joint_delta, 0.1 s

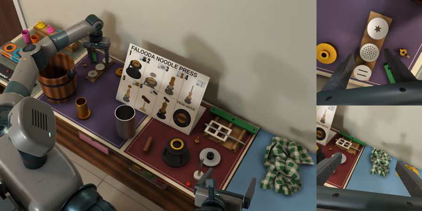R joints -4 68 50 143 -99 81 12, 469 -424 1164, 85 21 -47, 35 -91 23, 128. L joints 72 49 -68 57 -104 91 -137, 704 544 835, 0 0 -100, -61 79 0, 71. Torso joints 666. Base. Camera -99 -612 2198, 46 42 -78, 69 -72 2

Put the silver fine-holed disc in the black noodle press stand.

L501496498494496498498500 B500500500
